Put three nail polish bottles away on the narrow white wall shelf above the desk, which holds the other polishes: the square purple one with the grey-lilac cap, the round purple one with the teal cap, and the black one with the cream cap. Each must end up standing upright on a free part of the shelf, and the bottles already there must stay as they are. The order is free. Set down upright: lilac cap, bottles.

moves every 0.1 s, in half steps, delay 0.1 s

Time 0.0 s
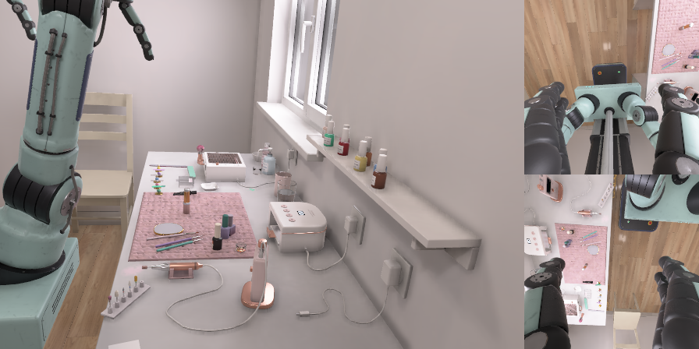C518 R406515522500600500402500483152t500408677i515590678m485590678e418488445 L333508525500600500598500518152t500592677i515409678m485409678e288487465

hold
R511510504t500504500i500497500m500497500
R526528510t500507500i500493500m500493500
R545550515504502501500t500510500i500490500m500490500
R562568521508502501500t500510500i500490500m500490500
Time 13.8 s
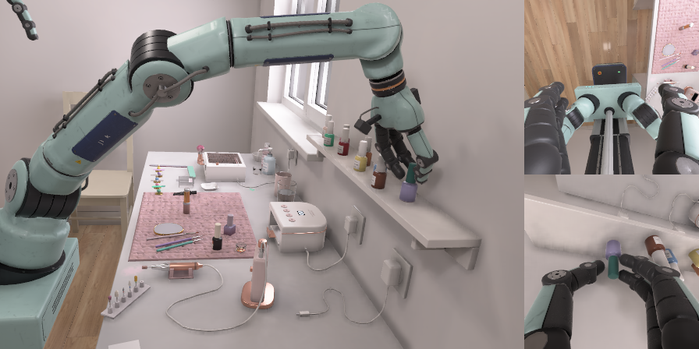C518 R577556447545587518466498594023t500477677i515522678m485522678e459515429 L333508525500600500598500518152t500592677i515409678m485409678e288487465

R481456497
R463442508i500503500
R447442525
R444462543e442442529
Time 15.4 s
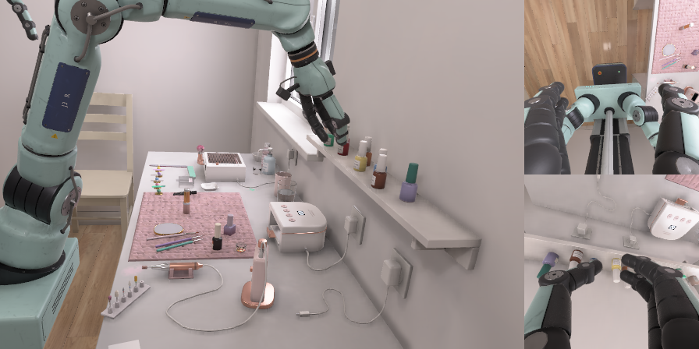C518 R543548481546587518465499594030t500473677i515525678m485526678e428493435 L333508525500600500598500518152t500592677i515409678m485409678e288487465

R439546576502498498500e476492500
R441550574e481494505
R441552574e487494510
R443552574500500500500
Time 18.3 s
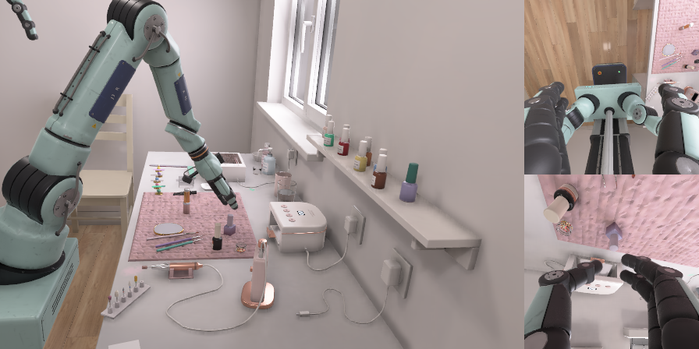C518 R483625557550584520463500593030t500473677i515525678m485526678e433497487 L333508525500600500598500518152t500592677i515409678m485409678e288487465

R498558502
R498546500
R498532498
R500518498
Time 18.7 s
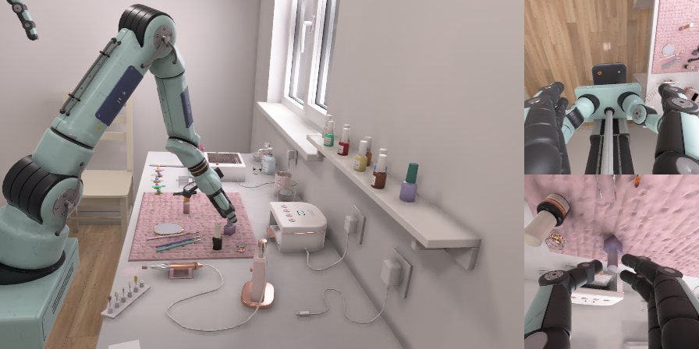C518 R483636557550584520463500593030t500473677i515525678m485526678e436502496 L333508525500600500598500518152t500592677i515409678m485409678e288487465

hold
hold
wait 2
R498502500t500502500i500499500m500499500
Rt500505500i500495500m500496500
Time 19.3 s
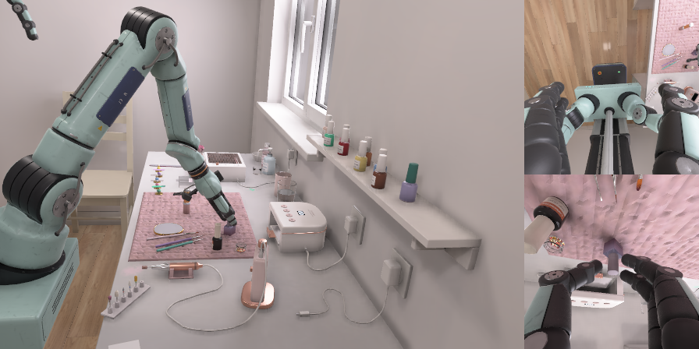C518 R483638557550584520463500593030t500473677i515525678m485526678e437504497 L333508525500600500598500518152t500592677i515409678m485409678e288487465

R498502500t500505500
Rt500505500i500495500m500496500
Rt500505500i500495500m500496500
Rt500505500i500495500m500496500
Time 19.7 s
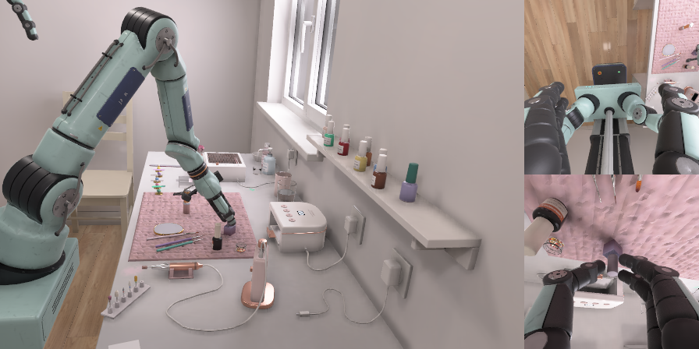C518 R483638557550584520463500593020t500479677i515520678m485522678e437504498 L333508525500600500598500518152t500592677i515409678m485409678e288487465

Rt500505500i500495500m500496500
Rt500505500i500495500m500496500
Rt500501500i500495500m500496500
Rt500502499i500499500m500499500
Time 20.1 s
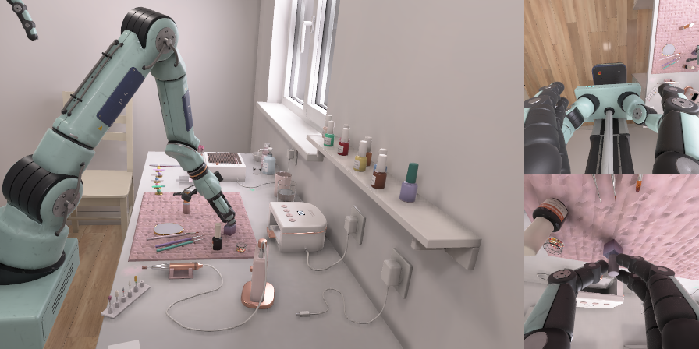C518 R483638557550584520463500593011t500483677i515515678m485519678e437504498 L333508525500600500598500518152t500592677i515409678m485409678e288487465

Rt500507497i500496498m500496498
Rt500513495i500493497m500493497
Rt500515494i500490496m500490496
hold
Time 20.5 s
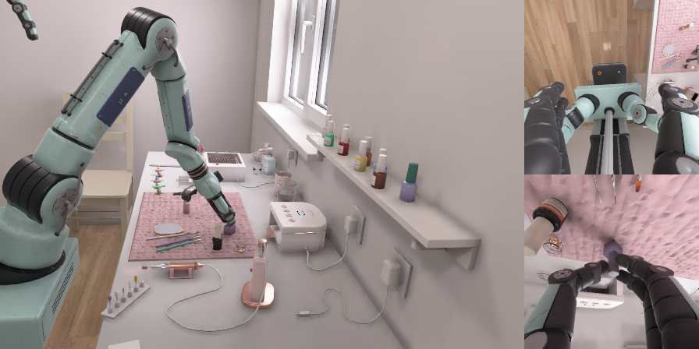C518 R483638557550584520463500593009t500485677i515514678m485518678e437504498 L333508525500600500598500518152t500592677i515409678m485409678e288487465

Ri500490496m500489496
R500496500
R500476500
R502450498
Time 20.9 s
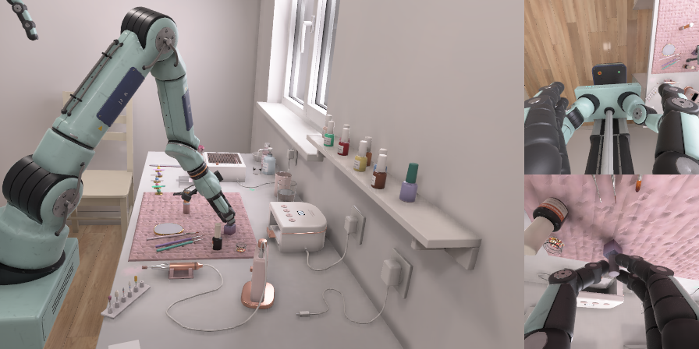C518 R483638557550584520463500593008t500485676i515514678m485518678e437504498 L333508525500600500598500518152t500592677i515409678m485409678e288487465

R503422495
R505402491
R510394484
R516396475
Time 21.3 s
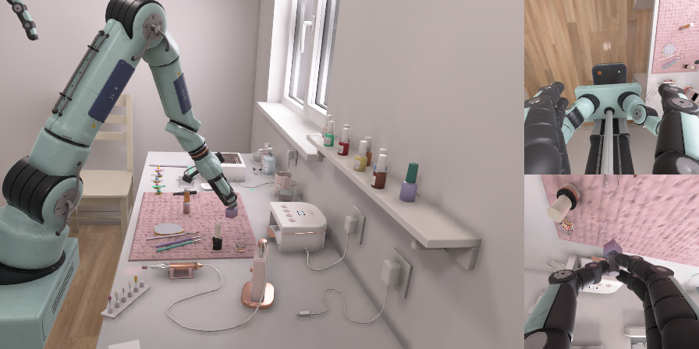C518 R484620556550584521463500593008t500485676i515514678m485518678e433497486 L333508525500600500598500518152t500592677i515409678m485409678e288487465

R525400464500502500500
R533406452500504500500
R539416441
R546426432498504500500
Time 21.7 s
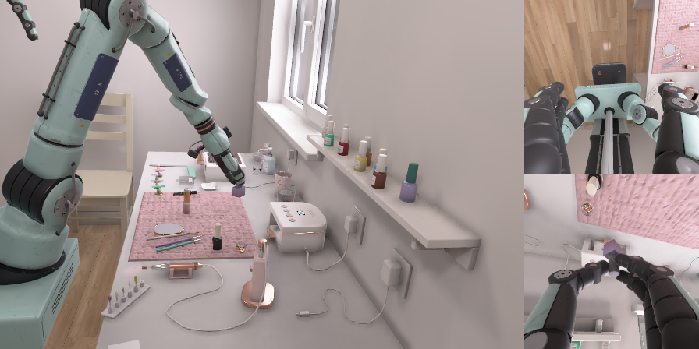C518 R488602548550584520464499593008t500485676i515514678m485518678e428491467 L333508525500600500598500518152t500592677i515409678m485409678e288487465

R549436425498506500500
R552444421
R554450419500504498500
R556452416500506498500
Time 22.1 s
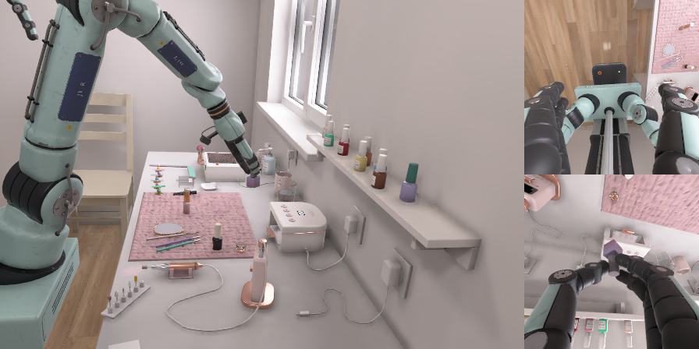C518 R500586531551584518466500594008t500485676i515514678m485518678e423489452 L333508525500600500598500518152t500592677i515409678m485409678e288487465

R556452416
R556452418500504500500
R554454417500506500500
R554454417
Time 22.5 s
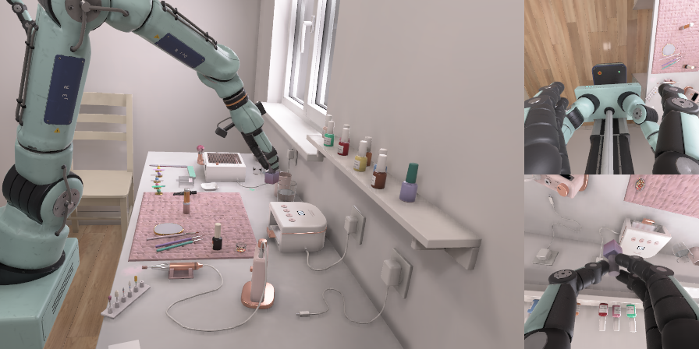C518 R512576513552584517469499595008t500485676i515514678m485518678e419489440 L333508525500600500598500518152t500592677i515409678m485409678e288487465

R556452416498504500500
R556452418498506500500
R556452418
R554454417500504498500
